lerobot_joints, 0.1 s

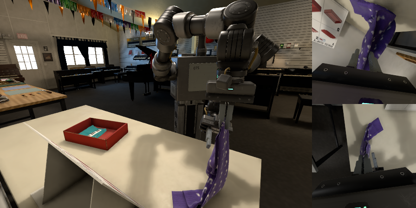R joints 123 8 -129 66 -74 43 -7, 629 -185 1070, 0 0 -100, -50 -87 0, 3. L joints 111 -22 -131 97 -37 -57 -168, 578 -174 961, 82 -46 -34, 40 88 -24, 28. Torso joints 686. Base. Camera 976 -432 1254, -94 14 -30, 15 99 -2
{"right_j1.pos": 123.1, "right_j2.pos": 8.0, "right_j3.pos": -128.9, "right_j4.pos": 65.9, "right_j5.pos": -73.6, "right_j6.pos": 43.0, "right_j7.pos": -7.4, "right_grip.pos": 3, "left_j1.pos": 110.8, "left_j2.pos": -21.5, "left_j3.pos": -131.1, "left_j4.pos": 97.4, "left_j5.pos": -36.6, "left_j6.pos": -56.5, "left_j7.pos": -168.3, "left_grip.pos": 26, "t1.pos": 685.9, "forward.pos": 0.0, "left.pos": 0.0, "turn_left.pos": 0.0}

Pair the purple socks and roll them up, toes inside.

{"right_j1.pos": 123.1, "right_j2.pos": 8.1, "right_j3.pos": -128.8, "right_j4.pos": 66.0, "right_j5.pos": -73.6, "right_j6.pos": 42.9, "right_j7.pos": -7.4, "right_grip.pos": 0, "left_j1.pos": 112.7, "left_j2.pos": -19.7, "left_j3.pos": -128.1, "left_j4.pos": 103.1, "left_j5.pos": -42.5, "left_j6.pos": -58.5, "left_j7.pos": -164.9, "left_grip.pos": 37, "t1.pos": 685.9, "forward.pos": 0.0, "left.pos": 0.0, "turn_left.pos": 0.0}
